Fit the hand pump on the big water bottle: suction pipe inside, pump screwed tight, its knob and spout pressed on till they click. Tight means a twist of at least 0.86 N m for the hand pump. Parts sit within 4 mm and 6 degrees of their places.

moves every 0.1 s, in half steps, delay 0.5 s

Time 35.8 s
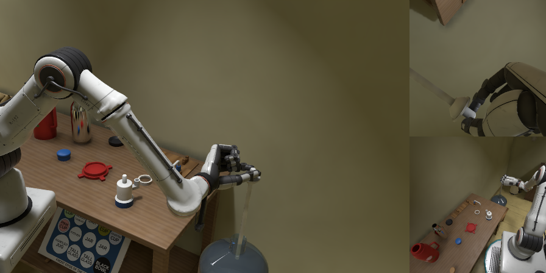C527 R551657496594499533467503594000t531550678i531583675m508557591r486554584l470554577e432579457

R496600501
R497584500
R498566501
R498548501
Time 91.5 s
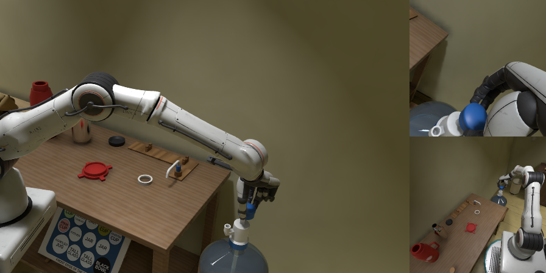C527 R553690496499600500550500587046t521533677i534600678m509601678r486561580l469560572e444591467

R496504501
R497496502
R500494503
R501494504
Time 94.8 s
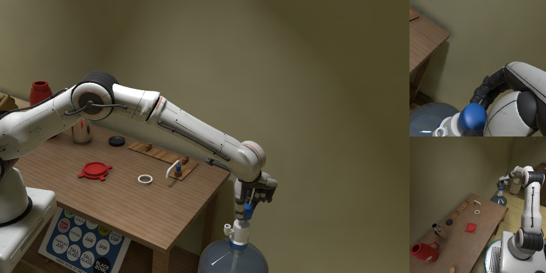C527 R552691497499600500550500587046t521533677i534600678m509600678r486561580l469560572e443591467

hold
hold
R498496501
R497496502
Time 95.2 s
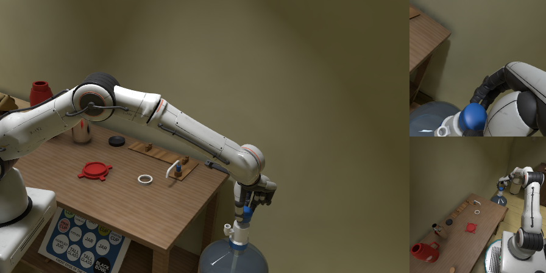C527 R552693497499600500550501587046t521533677i534600678m509600678r486561580l469560572e444592467

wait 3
R498500501
R498506501
R498510501
R498510501
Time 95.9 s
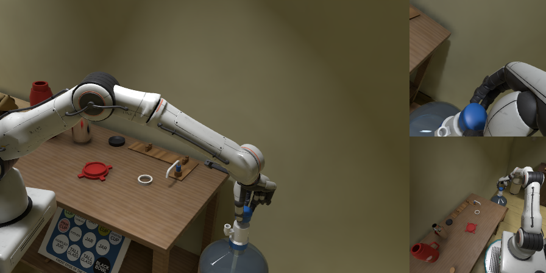C527 R552693497499600500550500587046t521533677i534600678m509600678r486561580l469560572e444591467

R497510500
R496514501
R496518501
R496524501
R494528499
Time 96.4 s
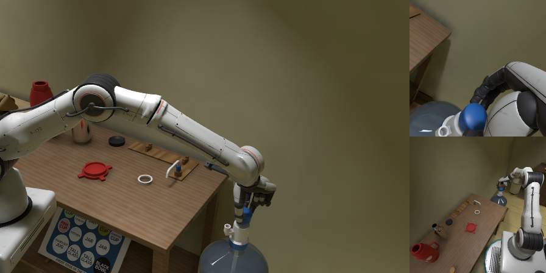C527 R552695497499600500550500587046t521533676i534600678m509600678r486561580l469560572e444592467

R494532499t506547483i497476493
R493536501
R493540501
R493544501
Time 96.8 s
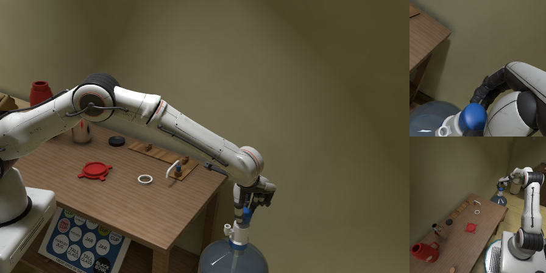C527 R552695497500600500550500587046t520533676i533600678m509600678r486561580l469560572e444592467

R492548499
R492554499
R501500502500500500500
R498500501
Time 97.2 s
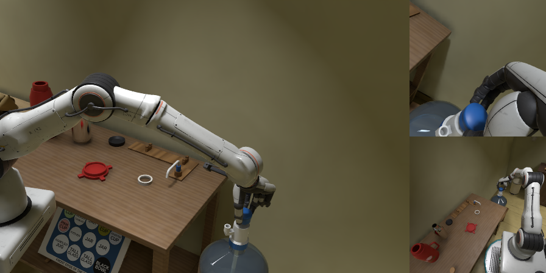C527 R552695497500600500550500586046t520532676i534599678m509600677r486561580l469560572e444592467

R498504501501500502500
hold
hold
hold
R497502500t504539488i498481495m499482493
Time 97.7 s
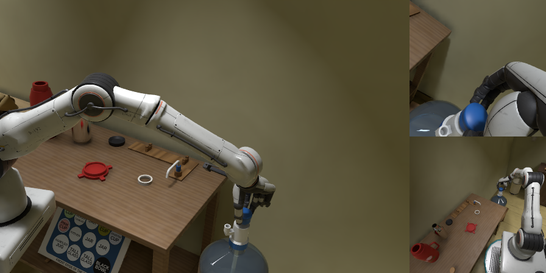C527 R552695497500600499550501587046t521532676i534599678m509599678r486561580l469560572e444592467

R497500500t501515497i499493499m500493498
Rt500499500i500501500m501500500
Rt500499500m500501500
Rt500499500i500502500m500501500
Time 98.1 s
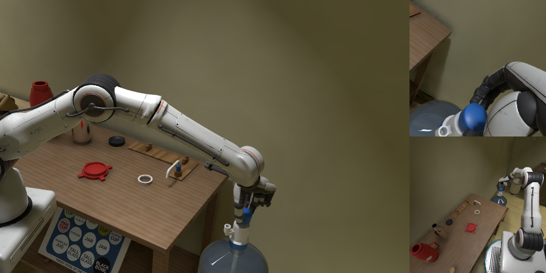C527 R552695497499600499550501587047t521532676i534600678m508600678r486561580l469560572e444592467

Rt500499500i500502500m500502500
Rt500495500i500505500m500505500r500499501l500499501
R497498500t501492500i500507500m500508500r500499502l501497504
R498484501t501495500i500505500m500505500r500497509l502496506
R496464505500496500500t501499500i500501500r500499507l501499506
R481438525500480500500m500499500r500499504l501499504
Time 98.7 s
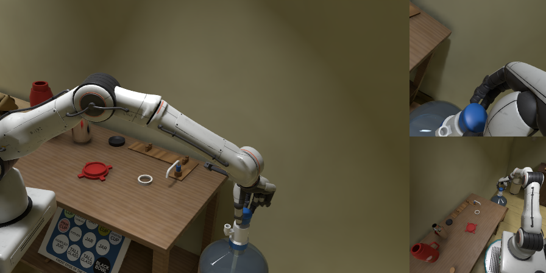C527 R552695497499600500550500587052t520529676i534603678m509602678r486561580l469560572e444592467

R464424551499464498500r500500503l500500502
R446436577499452498500r500500503l500500502
R436460593500446500500r500500503l500500502
R432482601500446500500r500500503l501500502
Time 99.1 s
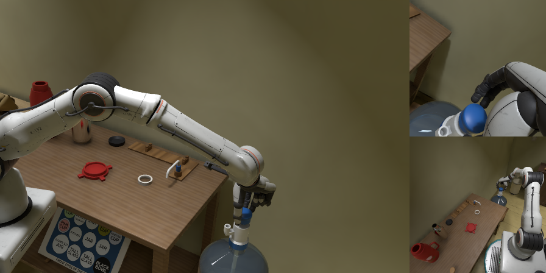C527 R551692497500600500549500587064t521523676i534609678m509609678r486558587l470556578e443591467

R428490606500444500500l501500502
R427500605500446500500r500499502l501500502
R429508604501446502500l500500502
R427516605501444502500
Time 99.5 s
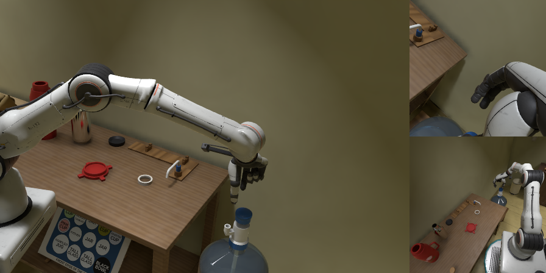C527 R541679512502600500518500598063t521524676i534608678m509608678r486558591l469556581e440587473

R429520604501444502500
R427522605501444502500
R427522605501444502500
R429526601501446502500
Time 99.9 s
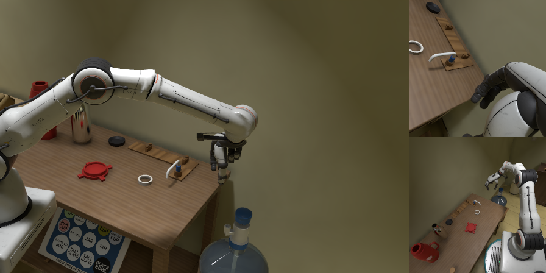C527 R527679534504600500478501598063t521524676i534608678m509608678r486557593l470556584e439587483

R430528600501446502500
R436526590501450502500
R444522579503458500500
R459516557503468500500
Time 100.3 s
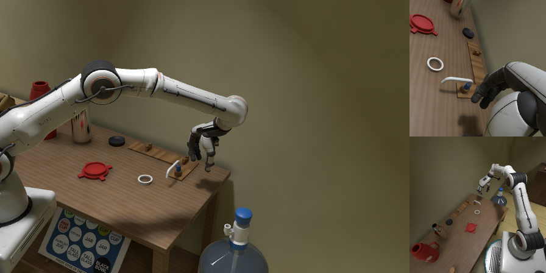C527 R512683556504600502440501580063t521524676i534608678m509608678r486557593l469556585e440593495

R468512540501478502500
R482506522501488502500
hold
hold
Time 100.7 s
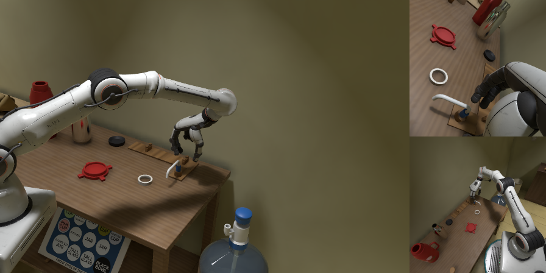C527 R498689576503600504415500552063t521524676i534608678m509608678r486557593l469556585e440604509

hold
hold
hold
R498498497
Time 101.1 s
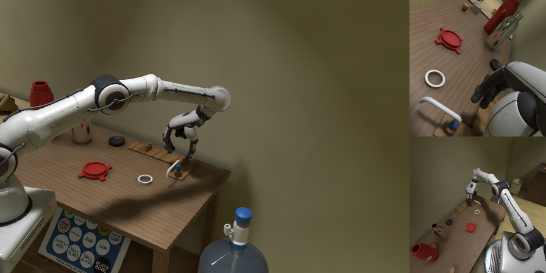C527 R494691582502600505410500543063t521524676i534608678m509608678r486557593l469556585e440609514

hold
R498498497
R498498497
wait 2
R495514491t500505500i500494500m500494500
R494530482500502497500t500511500i500489500m500489500
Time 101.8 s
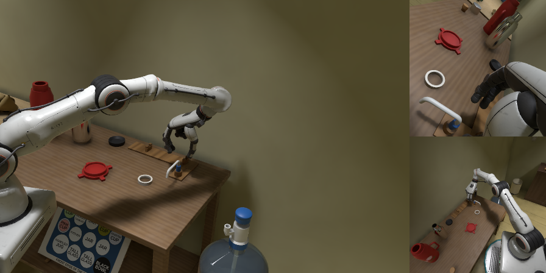C527 R494691582502600505410499543063t521524676i534608678m509608678r486557593l469556585e440609513

R494544482500504497500t500511500i500489500m500489500
R496546488t500508500i499495500m500495500
R498546494t500502500i500498500m500497500
R499538498t500498500m500499500
R497528500t500506499i500495499m500495499r500500499l501500499
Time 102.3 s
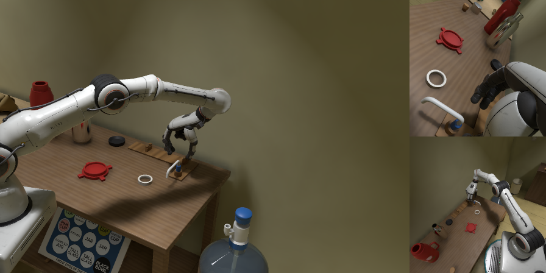C527 R494694580502600505410500544052t522529676i534602678m509602678r486557593l469556585e440607513

R500518500t500501500i500499500m501500500r500500501l501500500
R499508498t500506499i499497499m500497499r500500499l501500499
Rt500499501i500502501m500502501r500500501l500500501
hold
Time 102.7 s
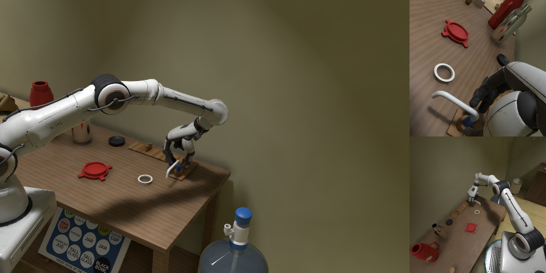C527 R493704578502600505411500545040t522535676i534596678m509596678r486557593l469556585e441609513

hold
R497498500t500502500i500496500m500497500
Rt500506500i500493500m500494500
Ri500493500
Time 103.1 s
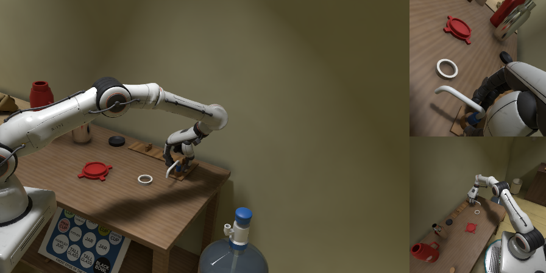C527 R494707579503600505411500545034t522539676i534594678m509594678r486557594l470556584e441610513

Rt500505500i500493500m500494500
Rt500505500i500493500m500494500
Ri500493500m500494500
Rt499505500i500493500m500494500
Rt499505500i500493500m500494500
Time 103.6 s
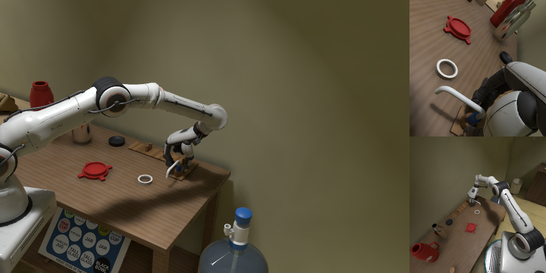C527 R494707579503600505411500545026t522542677i534589679m509590678r486557594l470556585e441610513

Rt500500499i500493499m500498499
R499498498t501507498i499496498m500496498r500500499l500500499
Rt502515495i498495497m500494496r500500496l501500496
Rt502518495m499493497
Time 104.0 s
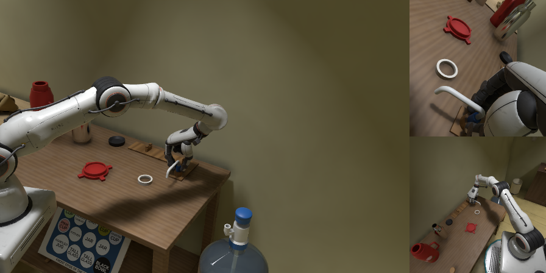C527 R494707579503600505411500545015t522547677i534582679m509584678r486557594l470556585e441610513

Rt501513496m499494497r500500496l501501496
R500496500497500502500r500500496l501501496
R501496502494500505500i499493498r500500496
R501494502491500507500t501513496r500501496l500501497
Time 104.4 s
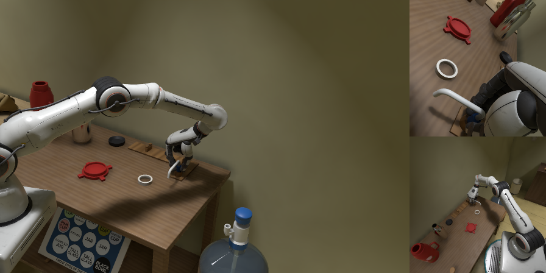C527 R494707579503600505410500545011t521547677i534577678m509581678r486557594l470556584e441610513

R500492503492500506500t501514496m500493497r499501496l500501497
R500492503492502503500t502515496i498493497r499501496l500501497
R498490501494502502500t502516495m500492496r499501496l500501497
R499484498i498493497r500501497l500501497
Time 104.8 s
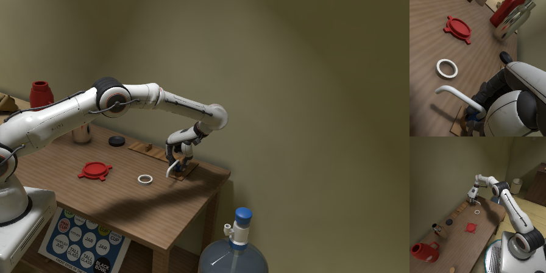C527 R494707579501600503410500545010t521549676i534578678m508582678r486557587l470557578e442613514

R499480498r500502498
R498478497t502516495i498492497r500502498
R498478497
R499484498
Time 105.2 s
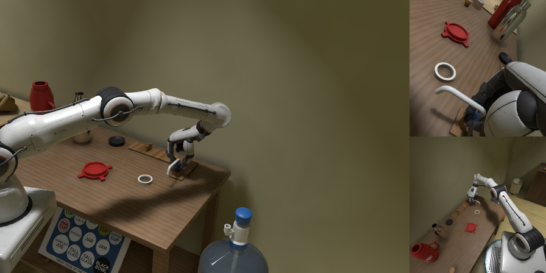C527 R494706579498600497411499545009t521549676i534577678m509582678r486558583l470558575e443620516

hold
hold
R499476493500502500500t502520493i497490496m499489495r499501500
R505452484500506500500t504532488i496485494m499484493
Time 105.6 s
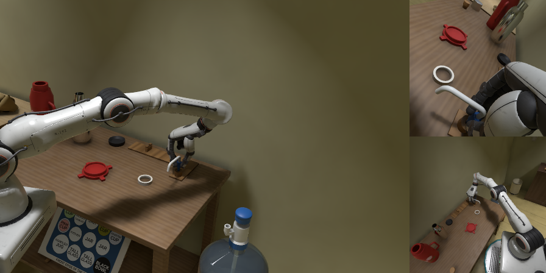C527 R494701579497600497411499545009t522550676i534578678m509582678r486560580l469559572e443619515

R523436452500516500500t504535486i496483493m499482492
R541440420501524502500
R554450397503528500500i496482493m499482491r500501499
R555472391502528499500
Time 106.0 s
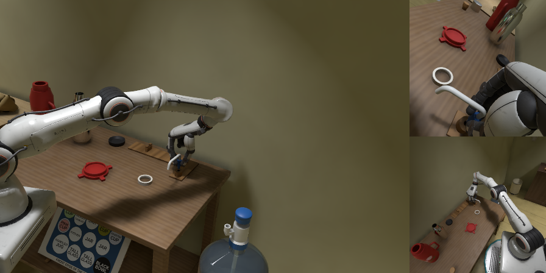C527 R494701579497600497411499545009t521550676i534578678m509582678r486560580l469559572e443618515

R557486387500530500500
R559494386500530500500
R557500387500528500500
R558504389499528498500
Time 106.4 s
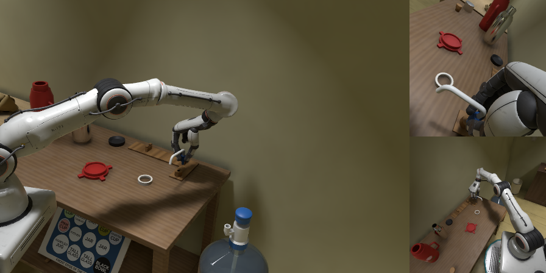C527 R501688567497600498418499557007t522551676i534577678m509582678r485561580l469559572e444606504

R558506389499530498500
R558508389499530498500
R557510387500528497500
R556510393500528497500
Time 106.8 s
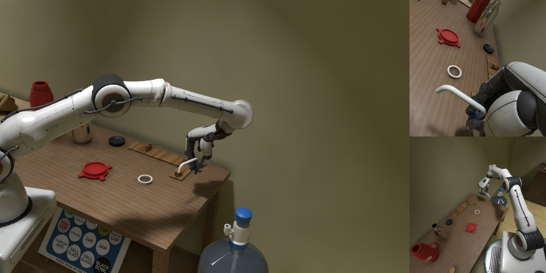C527 R514686543496600500433498574007t522551676i534577678m509582678r486561580l469559572e447601490

R552506401499526496500
R545504414498522497500
R534502436499516498500
R524502453499512498500
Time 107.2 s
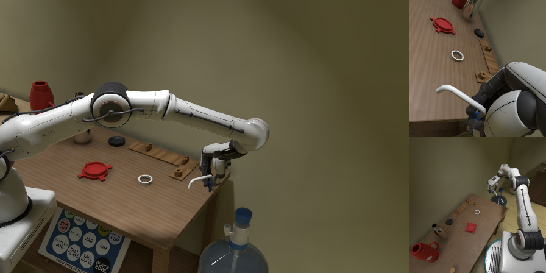C527 R529688516497600501453497588007t522551676i534577678m509582678r486561580l469559572e451604477

R512500476
R502498493499502498500
hold
R497498502499500498500
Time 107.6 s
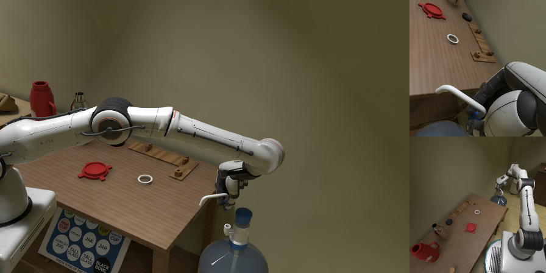C527 R539689498497600501468498595007t522551676i534577678m509582678r486561580l469559572e454611467

hold
hold
hold
hold
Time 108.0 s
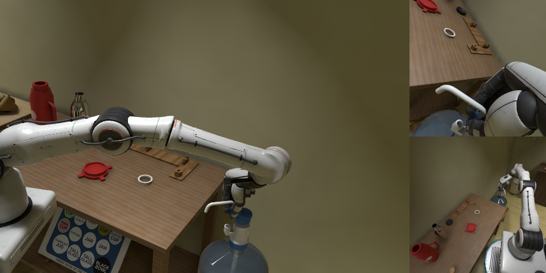C527 R541690494498600502472498596007t522551676i534577678m509582678r486561580l469559572e455613466

R498498501
R500498503
hold
hold
hold
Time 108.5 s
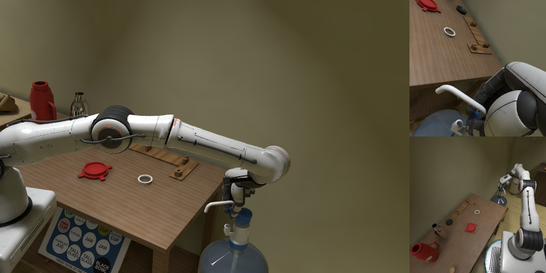C527 R541690494498600501472498596007t522551676i534577678m509582678r486561580l469559572e454612466

R490510497500502497500
R486522495502504496500
R486526495502504496500
R490528497
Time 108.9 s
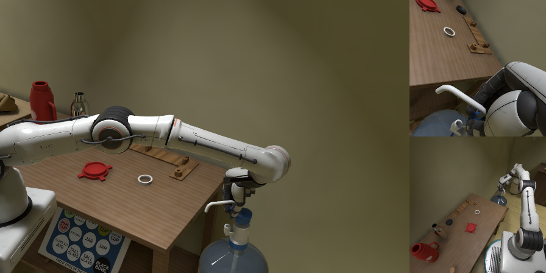C527 R542690494498600501472498596007t522551676i534577678m509582678r486561580l469559572e454612466

R493524498
R496520498
R497512500
R498508501
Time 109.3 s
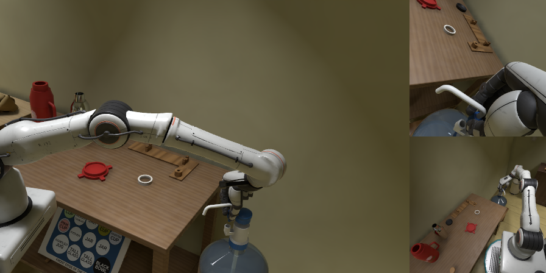C527 R540694493500600502474498597007t521551676i534577678m509582678r486561580l469559572e452607465

hold
hold
hold
hold
